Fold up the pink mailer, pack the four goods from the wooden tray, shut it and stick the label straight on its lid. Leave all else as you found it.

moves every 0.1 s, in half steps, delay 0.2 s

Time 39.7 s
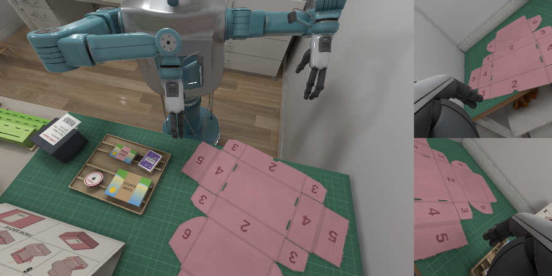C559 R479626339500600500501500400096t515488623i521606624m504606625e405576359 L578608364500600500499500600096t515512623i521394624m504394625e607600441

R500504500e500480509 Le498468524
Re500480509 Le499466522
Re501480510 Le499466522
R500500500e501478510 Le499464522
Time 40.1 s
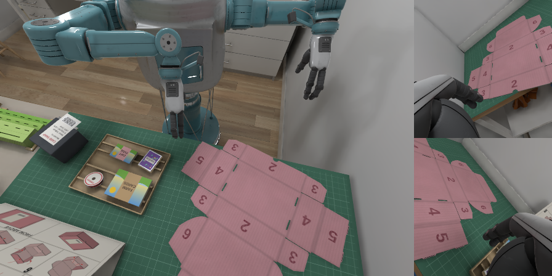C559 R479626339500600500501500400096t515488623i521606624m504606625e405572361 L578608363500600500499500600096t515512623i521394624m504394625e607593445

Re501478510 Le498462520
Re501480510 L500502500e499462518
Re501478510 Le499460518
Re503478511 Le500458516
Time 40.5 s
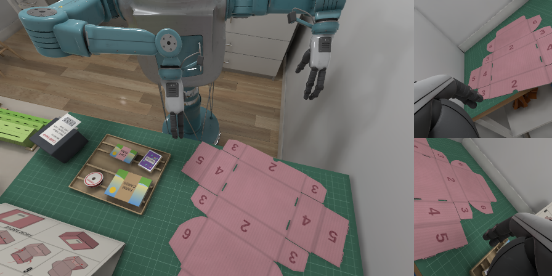C559 R479626339500600500501500400096t515488623i521606624m504606625e405567363 L578608363500600500499500600096t515512623i521394624m504394625e607585450

Re504478509 Le498458515
Re504480509 Le499460513
Re504480509 L500500500e500460512
R500498500e504480509 Le500458509
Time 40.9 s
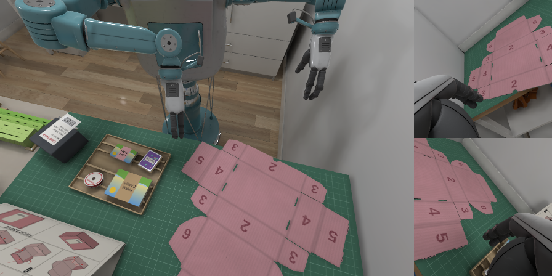C559 R479626339500600500501500400096t515488623i521606624m504606625e406563365 L578608363500600500499500600096t515512623i521394624m504394625e607576453

Re504480509 Le500458509
Re504480509 Le501456507
Re505482507 Le500462504
Re503486506 Le501470503
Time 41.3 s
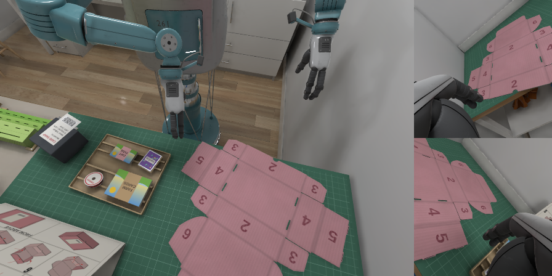C559 R479626339500600500501500400096t515488623i521606624m504606625e407558367 L578608363500600500499500600096t515512623i521394624m504394625e607567454

R500498500e502488505 L500498500e501476503
Re502490505 Le501480503
hold
L500498500e500490500
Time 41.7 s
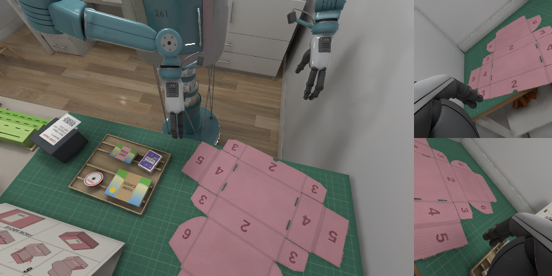C559 R479626339500600500501500400096t515488623i521606624m504606625e408556369 L578608363500600500499500600096t515512623i521394624m504394625e607561455

Le500492500
hold
hold
hold
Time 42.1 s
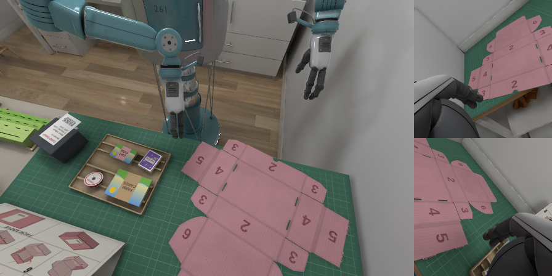C559 R479626339500600500501500400096t515488623i521606624m504606625e408555369 L578608363500600500499500600096t515512623i521394624m504394625e607559455

hold
R500500504501502498500
R500506512507506495500
R503516520516510488500e496504500
R504524530522514480500e488506500
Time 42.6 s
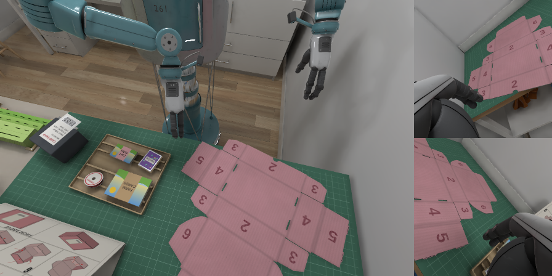C559 R479627341503600504498504400096t515488623i521606624m504606625e408556369 L578608363500600500499500600096t515512623i521394624m504394625e607559455

R506528542530522475500e486512501
R509532553538528473500e480518503
R513532562545536468500e477520503
R518528570552544465500e475522504
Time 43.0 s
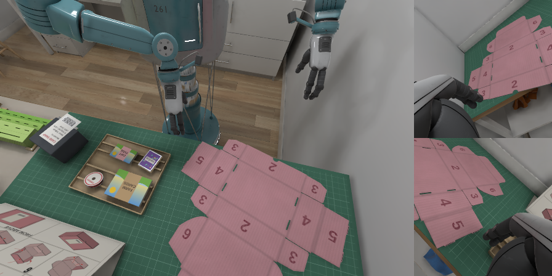C559 R481633350520596522486525404096t515488623i521606624m504606625e405558369 L578608363500600500499500600096t515512623i521394624m504394625e607560455

R522522576560554462500e469524506
R527510579567562462500e468528508
R532498578576570462500e465528510
R539482570583578462500e466528511
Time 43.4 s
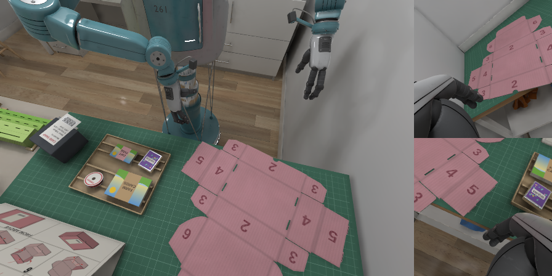C559 R487636367557570543467567434096t515488623i521606624m504606625e399563371 L578608363500600500499500600096t515512623i521394624m504394625e607560455

R547462559590584461500e465528513
R555444542598588461500e467530514
R560424515603592459500e472528514
R560408487608594459500e476528514
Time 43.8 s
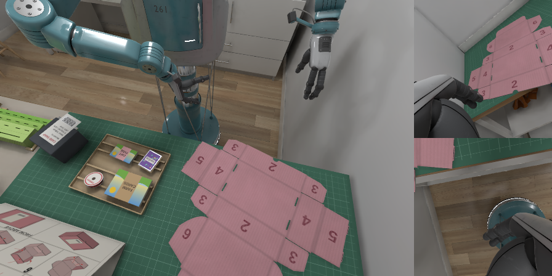C559 R499627379594523526474596512096t515488623i521606624m504606625e392570373 L578608363500600500499500600096t515512623i521394624m504394625e607560455

R554400461608592457500e484522512
R542402441604586457500e491518509
R529406423602582456500
R512418413601578455500
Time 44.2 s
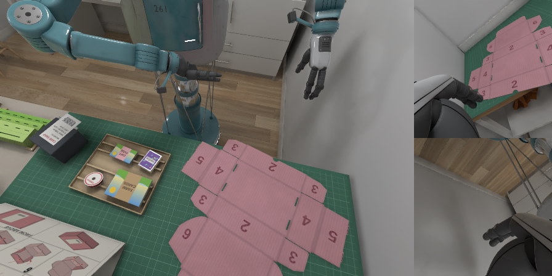C559 R510606369593496464532556576096t515488623i521606624m504606625e389573375 L578608363500600500499500600096t515512623i521394624m504394625e607560455

R496434408598576456500
R480454409597574458500
R467474415596572460500e503512502
R457496426593572460500e503508502
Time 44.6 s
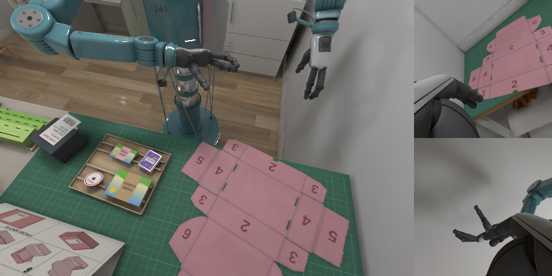C559 R507592346555522419583475550096t515488623i521606624m504606625e389577376 L578608363500600500499500600096t515512623i521394624m504394625e607560455

R447514439589570463500e503510502
R441528453585568467500e503512504
R437538469580566471500e503510502
R437544486574564475500e503508502
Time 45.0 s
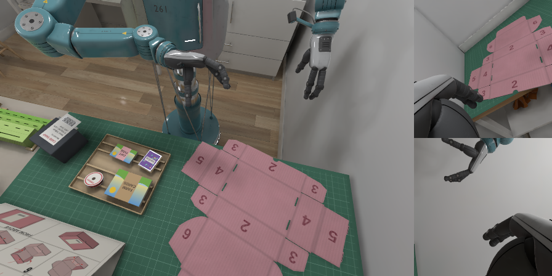C559 R494598334525564428579443477096t515488623i521606624m504606625e389578377 L578608363500600500499500600096t515512623i521394624m504394625e607560455

R438548500568562481500e503508502
R441546511561558486500e505508503
R443544521554554489500e503506502
R445540529550550493500e502506501
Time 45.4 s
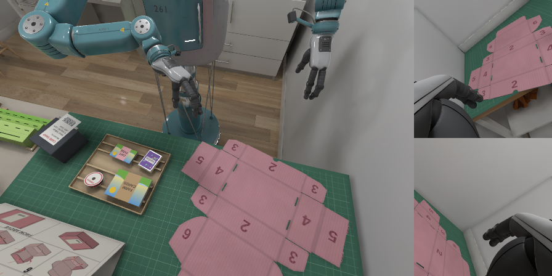C559 R481609336511591459548459423096t515488623i521606624m504606625e390580377 L578608363500600500499500600096t515512623i521394624m504394625e607560455

R448532531543546497500e504504500
R455526532536540502500e504504500
R460520530530534503500e504504500
R466518529526530503500e503502499
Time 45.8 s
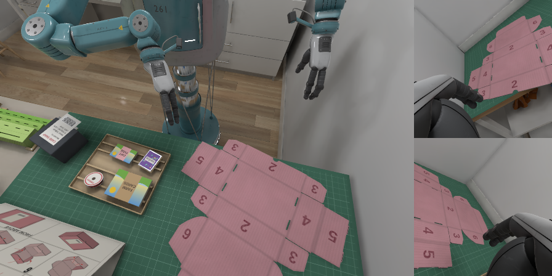C559 R471615343505598483522482404096t515488623i521606624m504606625e390582378 L578608363500600500499500600096t515512623i521394624m504394625e607560455

R473512524519524504500
R479508521514518503500
R485506515510512503500
R492502507
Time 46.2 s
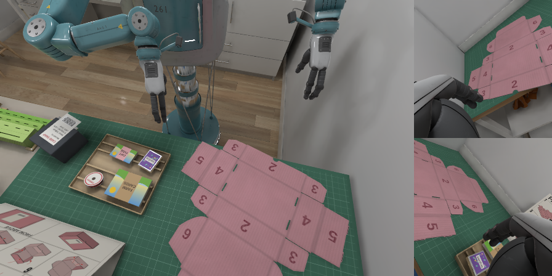C559 R465618349501600498504498400096t515488623i521606624m504606625e390582378 L578608363500600500499500600096t515512623i521394624m504394625e607560455

R497500501502502501500
hold
hold
hold
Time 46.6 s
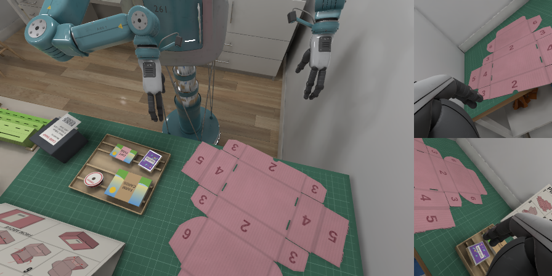C559 R463619350500600500501500400096t515488623i521606624m504606625e391583378 L578608363500600500499500600096t515512623i521394624m504394625e607560455

L502500501
L505500503500498500500
L513502505499496497500
L522504510500494496500
L526508515501492494500e495520518
L531510518501490494500e493530521
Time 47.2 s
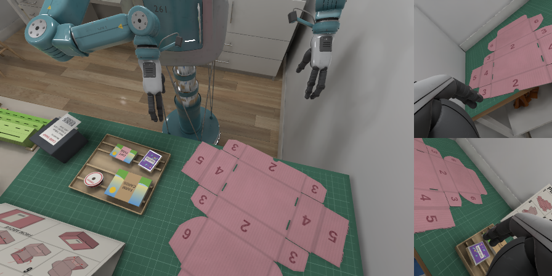C559 R463619350500600500501500400096t515488623i521606624m504606625e391583378 L581608365502600500496500600096t515512623i521394624m504394625e607561457

L533514519503488495500e492538523
L532520520502488497500e487544523
L526522519502488497500e486550522
L519528520504488497500e481562514
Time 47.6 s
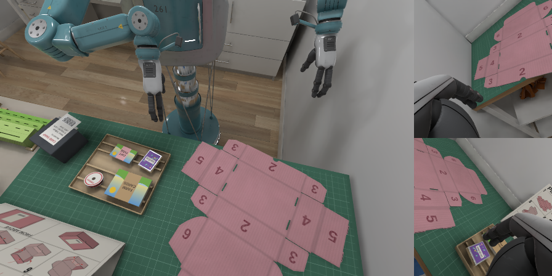C559 R463619350500600500501500400096t515488623i521606624m504606625e391583378 L587611368505600501489499599096t515512623i521394624m504394625e605568461

L507532513504488500500e476574505
R500500500 L493534505503492502500e472576496
L479534497503496504500e469576485
L466534488502498505500e466578474
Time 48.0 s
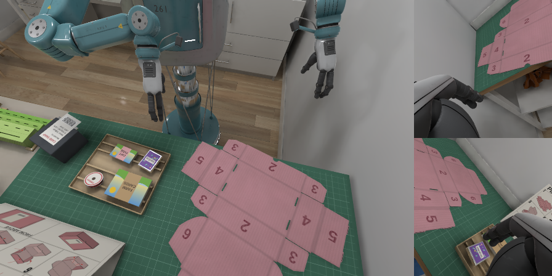C559 R463619350500600500501500400096t515488623i521606624m504606625e391583378 L589618372505600504480497598096t515512623i521394624m504394625e600583463

L454530479502500505500e461578462
L443522471502504505500e458572452
L434512463499508506500e459564443
L428504457497512505500e457556437
